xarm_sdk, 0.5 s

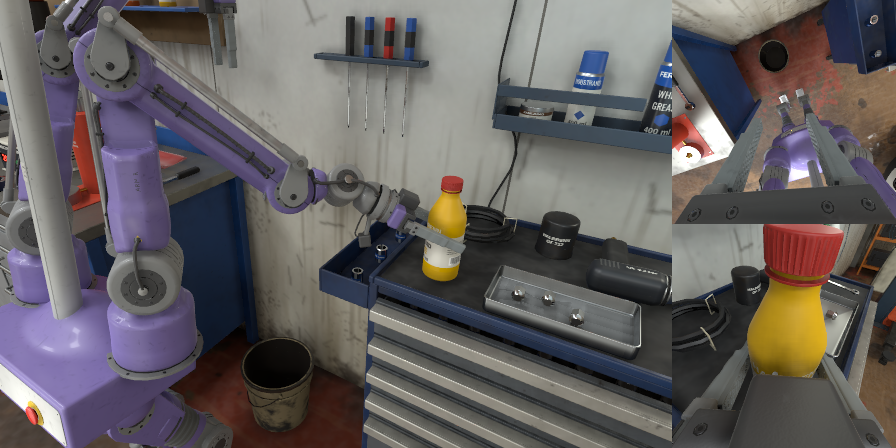R 334 -599 1043, 45 -78 -43, -87 -50 0, 69. L 350 -22 1321, 0 0 -100, -28 -96 0, 56. Camera -404 -792 1451, 75 47 -46, 53 -85 1
right.set_servo_cartesian([334.3, -598.6, 1043.4, 179.5, -64.8, -59.5])
right.set_gripper_position(729)
left.set_servo_cartesian([349.7, -22.4, 1320.8, 179.9, 0.0, -16.4])
left.set_gripper_position(595)

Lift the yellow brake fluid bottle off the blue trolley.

right.set_servo_cartesian([334.2, -598.4, 1086.1, 179.6, -65.0, -59.5])
right.set_gripper_position(656)
left.set_servo_cartesian([349.3, -21.7, 1320.8, 179.9, -0.1, -16.4])
